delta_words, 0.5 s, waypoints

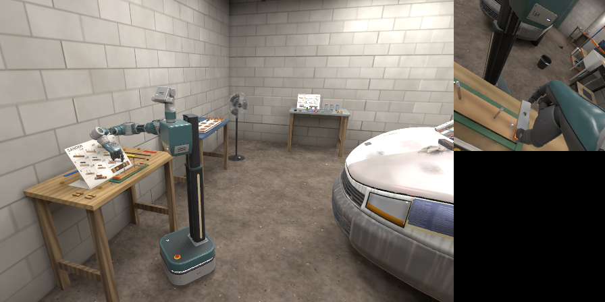R -763 622 1588, 4 99 9, 95 -1 -31, 36, tips 15 12 124, 15 81 125, 6 45 63, -10 43 56, -22 42 51. Base. Camera 768, 0 33 94, 100 0 0

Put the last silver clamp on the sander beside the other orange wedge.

R left 2 down 62 near 5 tipaway 0 close 15t500513499i501489499m500500500r500500500l500500500 B500500500
